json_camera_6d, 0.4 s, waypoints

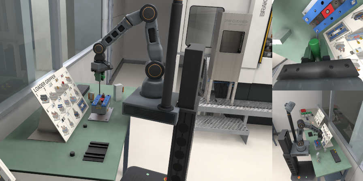R -221 -72 1456, -6 94 34, -56 25 -79, 17. Base. Camera 1516, 6 -94 -34
{"arm": {"position": [-0.221, -0.072, 1.456], "rotation": [0.826, 0.240, -0.511, -0.561, 0.254, -0.788], "gripper": 0.017}, "base": [0.000, 0.000, 0.000]}

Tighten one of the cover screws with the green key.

{"arm": {"position": [-0.222, -0.070, 1.458], "rotation": [0.250, 0.348, -0.904, -0.966, 0.030, -0.256], "gripper": 0.000}, "base": [0.000, 0.000, 0.000]}
